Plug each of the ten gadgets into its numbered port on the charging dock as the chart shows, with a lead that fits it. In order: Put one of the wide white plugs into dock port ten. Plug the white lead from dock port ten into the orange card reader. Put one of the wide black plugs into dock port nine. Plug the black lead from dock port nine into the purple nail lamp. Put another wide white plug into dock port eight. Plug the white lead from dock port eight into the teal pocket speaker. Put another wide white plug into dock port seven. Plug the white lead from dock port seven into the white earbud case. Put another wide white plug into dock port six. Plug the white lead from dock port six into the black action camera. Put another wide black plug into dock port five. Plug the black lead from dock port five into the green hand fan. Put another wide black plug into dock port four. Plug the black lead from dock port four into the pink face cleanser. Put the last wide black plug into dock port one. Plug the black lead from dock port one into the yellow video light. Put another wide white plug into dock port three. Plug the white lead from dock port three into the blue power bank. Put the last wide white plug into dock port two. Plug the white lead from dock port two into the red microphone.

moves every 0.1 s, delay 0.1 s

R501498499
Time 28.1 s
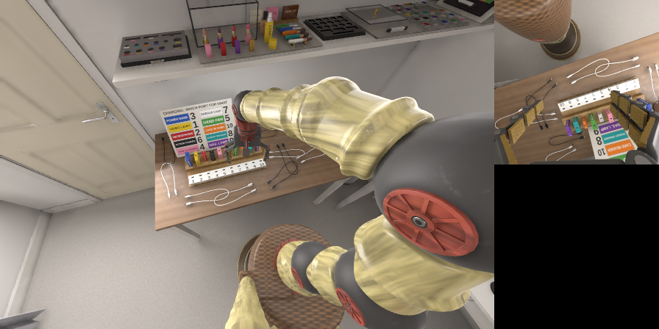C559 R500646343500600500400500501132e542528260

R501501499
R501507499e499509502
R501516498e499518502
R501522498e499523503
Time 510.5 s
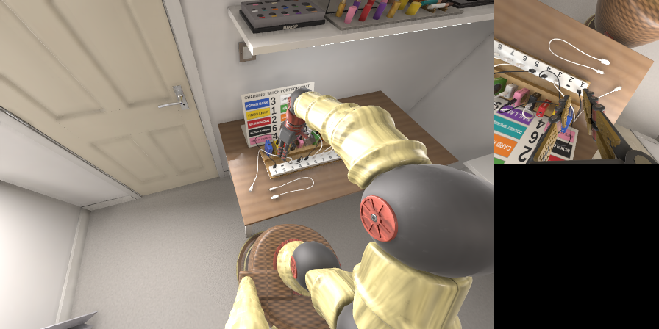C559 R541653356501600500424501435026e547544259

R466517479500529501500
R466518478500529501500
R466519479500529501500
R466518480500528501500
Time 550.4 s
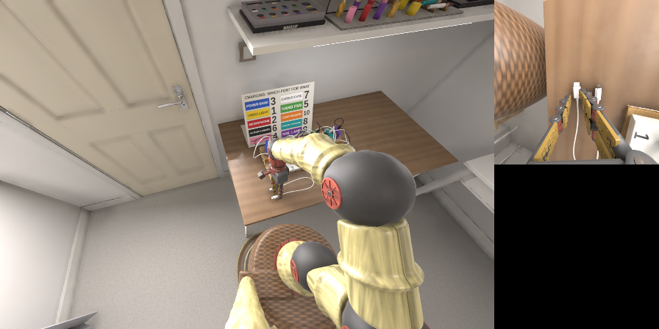C559 R539695324512595471465531588024e544556272

R502504496528500511475
R502502497516500506500
hold
hold
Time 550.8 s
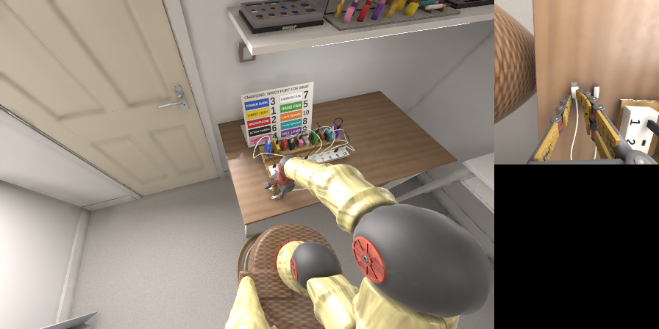C559 R539696326500600501463499593023e548553253

hold
hold
hold
hold
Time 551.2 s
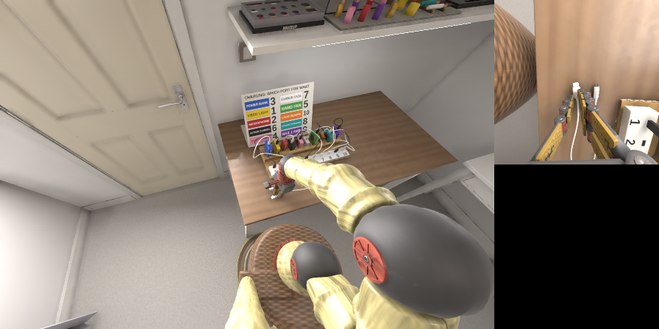C559 R540695325500600500463500593010e548553252

hold
hold
hold
hold
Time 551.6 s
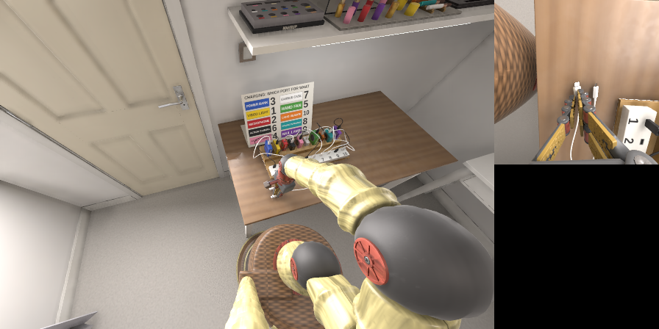C559 R540695325500600500463500593002e548553252

hold
hold
hold
R500503500501500500519
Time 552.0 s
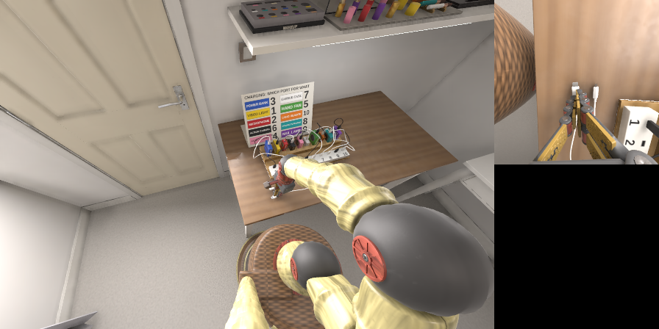C559 R540696325500600500463500593000e548553252

hold
hold
hold
hold
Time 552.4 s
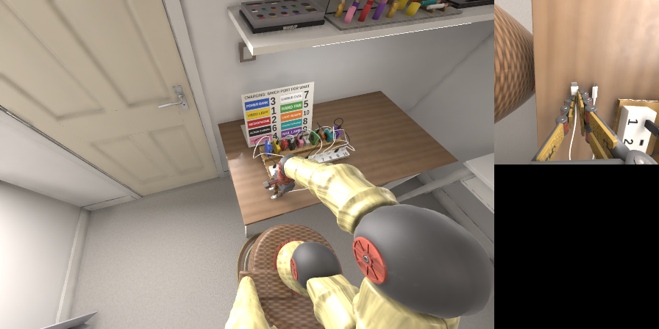C559 R539695325500600500463500593012e548553251

hold
hold
hold
hold
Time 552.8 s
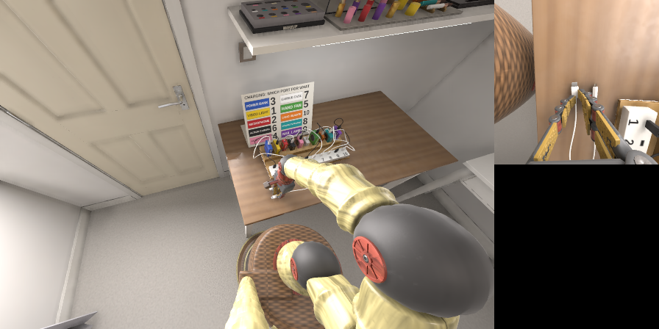C559 R539696325500600500463500593022e548553252

hold
hold
hold
R500503499
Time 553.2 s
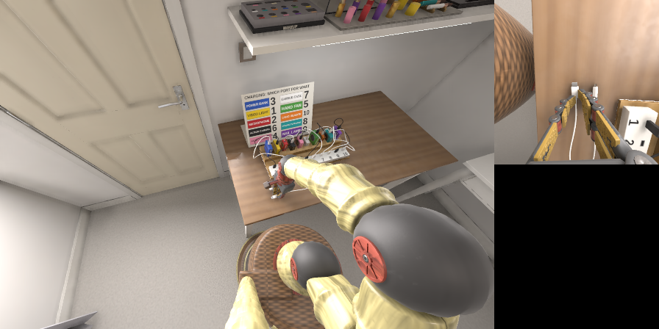C559 R540696325500600500463500593022e548553252

hold
hold
hold
hold
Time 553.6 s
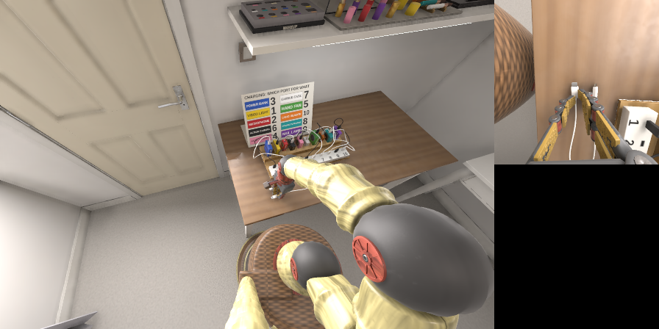C559 R539696325500600500463500593022e548553252

hold
hold
hold
hold
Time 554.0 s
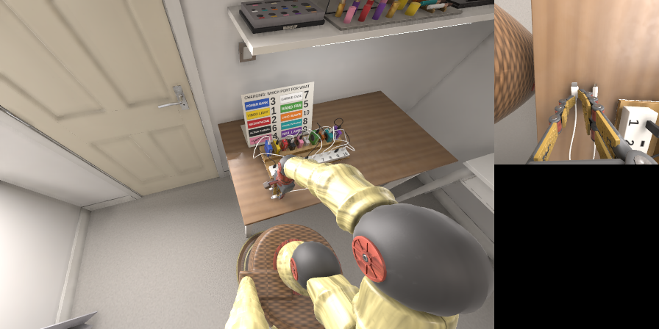C559 R539696325500600500463500593022e548553252

hold
hold
hold
hold
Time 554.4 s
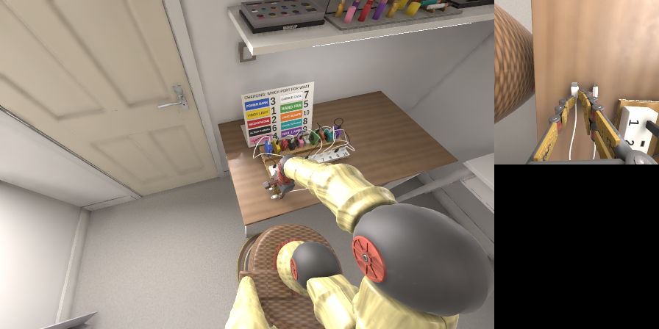C559 R539696325500600500463500593022e548553252

hold
hold
hold
hold
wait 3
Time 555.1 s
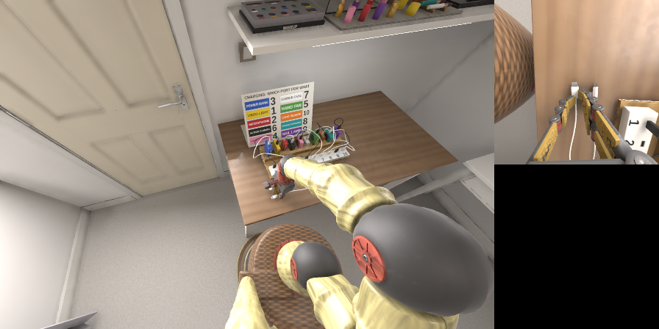C559 R539696325500600500463500593022e548553252

hold
hold
hold
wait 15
R501501497503500501500
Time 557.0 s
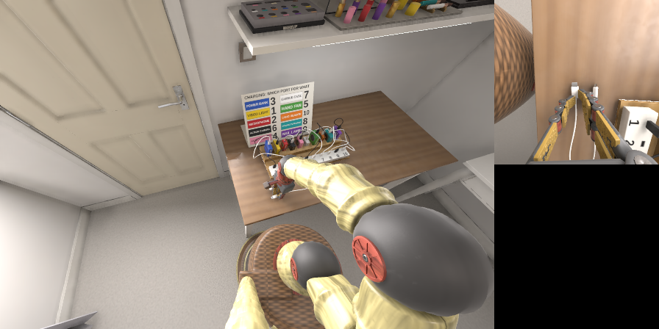C559 R539696325500600500463500593022e548553252

R502500494509500504500
R502499493514500506500
R502498493515500506500
R501497495513500505500
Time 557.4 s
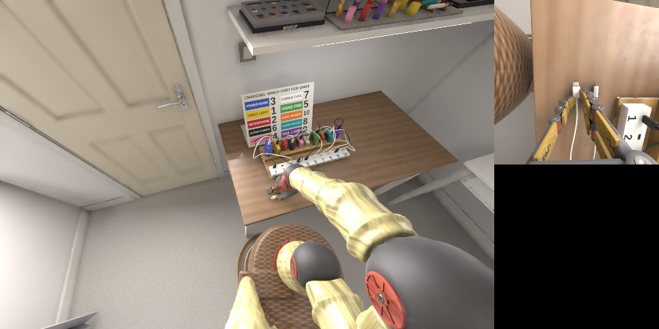C559 R540696323494599514463485592023e549553242

R501497498511500504500
R502498499507501503500
hold
hold
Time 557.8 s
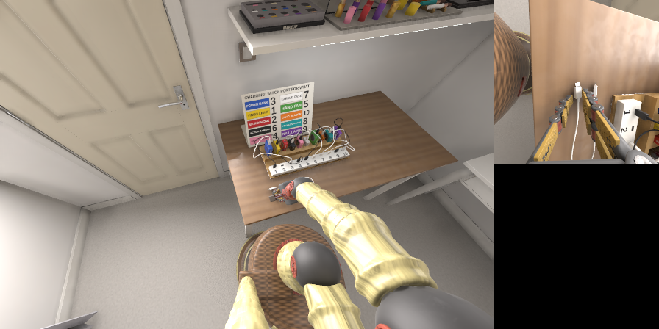C559 R540695322489596527465470589024e549556230

hold
R501498500500500500475
hold
hold
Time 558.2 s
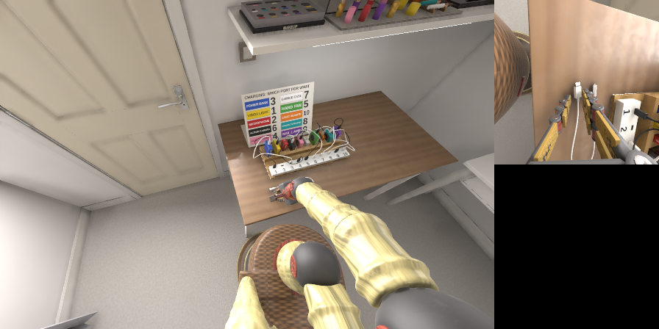C559 R540695322489596527465471589025e548556229

hold
hold
hold
hold
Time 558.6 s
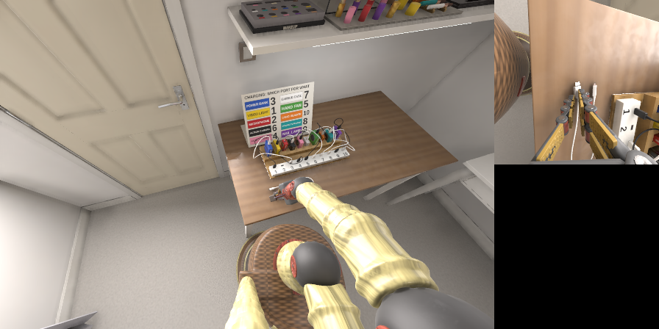C559 R540695323489596527465471589005e548556229

hold
hold
hold
R500499499500500500521
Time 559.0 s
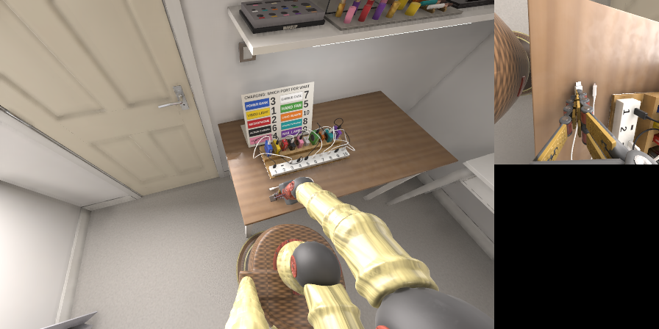C559 R540695322489596527465471589000e548556229

hold
hold
hold
hold
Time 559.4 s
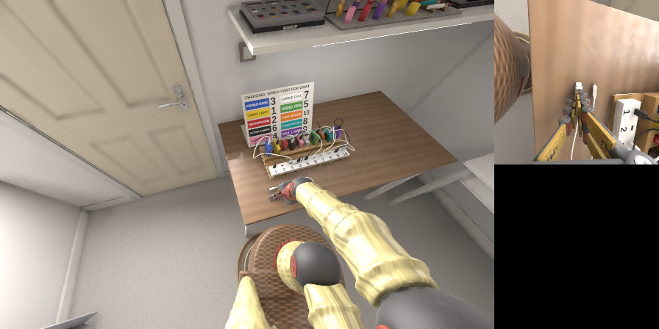C559 R540695322489596527465471589003e549556230

hold
hold
hold
R501496500499500500500
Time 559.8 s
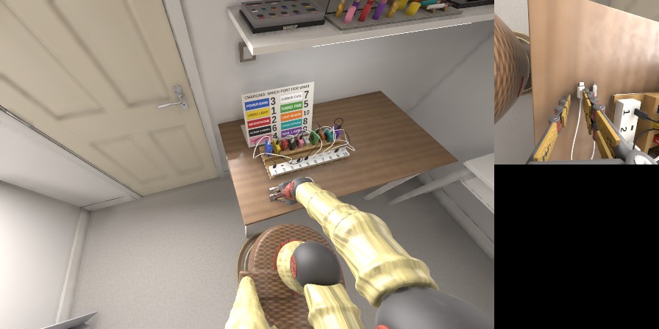C559 R540695322489596527465471589027e549556230

R501493500497500499500
R500486501494500498500
R500478501490499496500
R500473502487499495500
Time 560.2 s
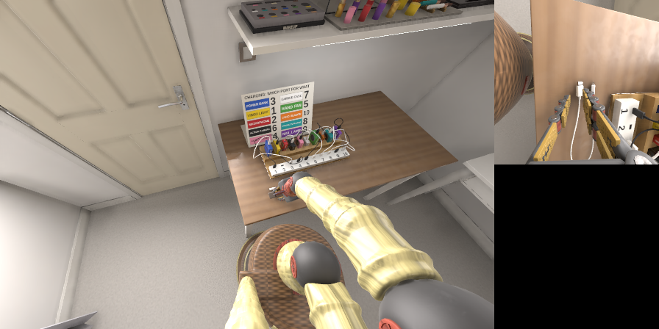C559 R540691323491597521464477591027e549554232

R500471502486500494500
R500475501487501495500
R501482501491500496500
R502490500495500498500
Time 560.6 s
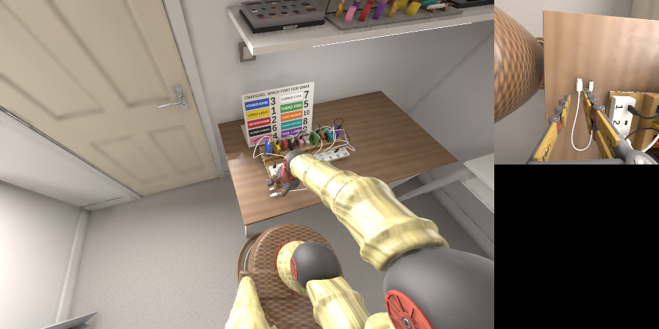C559 R540681323499600503463497593027e549548239

R501495499
hold
hold
hold
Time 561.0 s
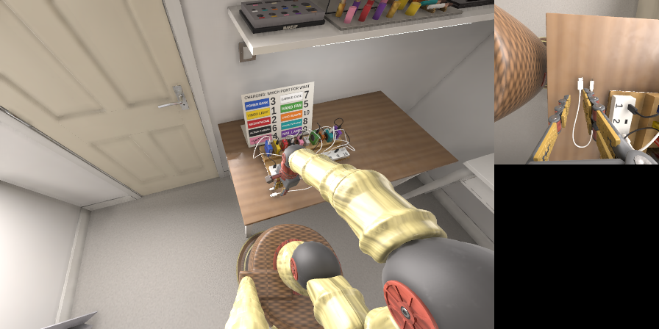C559 R540679324500600500463500593027e549547241

R500503500500502500500
R500509501500504500500
R499518502500506500500
R499525503500506500500
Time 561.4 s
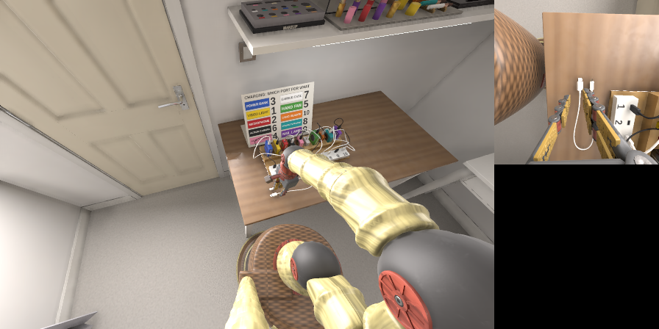C559 R540682324500600500467500594027e549547243

R499528502500505500500
R500526500
R500520499
R501513499
